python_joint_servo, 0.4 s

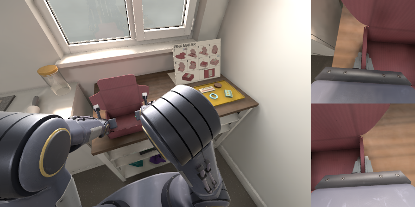R joints -71 42 -60 123 37 3 -14, 482 -97 802, 63 -1 -77, -1 -100 0, 9. L joints -63 37 -53 124 -11 2 27, 479 114 785, 60 -1 -80, -1 -100 0, 9. Torso joints 344. Base. Head -18 47. Camera 45 -25 1358, 65 -21 -73, -31 -95 0
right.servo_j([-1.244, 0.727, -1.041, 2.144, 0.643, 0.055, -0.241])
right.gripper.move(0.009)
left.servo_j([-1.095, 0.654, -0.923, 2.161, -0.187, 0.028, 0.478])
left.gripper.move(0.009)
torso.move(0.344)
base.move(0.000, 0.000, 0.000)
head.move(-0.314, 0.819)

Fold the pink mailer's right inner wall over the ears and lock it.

right.servo_j([-1.128, 0.725, -0.908, 2.158, 0.641, -0.027, -0.256])
right.gripper.move(0.004)
left.servo_j([-1.088, 0.695, -0.923, 2.183, -0.179, -0.046, 0.488])
left.gripper.move(0.007)
torso.move(0.341)
head.move(-0.311, 0.819)
